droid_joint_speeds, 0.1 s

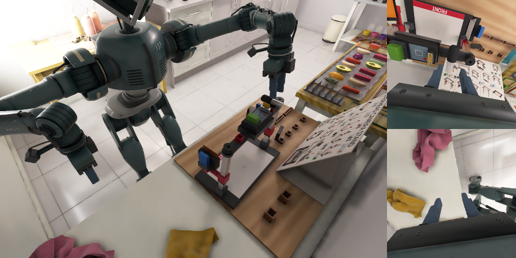R joints 110 82 -93 119 100 -103 -52, 350 -370 1017, 0 0 -100, -100 0 0, 48. L joints 116 39 -96 80 99 -94 45, 554 230 1119, 23 2 -97, -7 100 0, 40. Torso joints 360. Base. Camera 803 -380 1544, -52 47 -71, 67 74 0

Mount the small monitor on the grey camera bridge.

[0.00, 0.01, 0.00, 0.00, 0.00, 0.01, -0.01, 0.56, 0.03, 0.32, 0.07, -0.06, -0.02, -0.19, -0.65, 0.64, 0.001, 0.000, 0.000, 0.00]
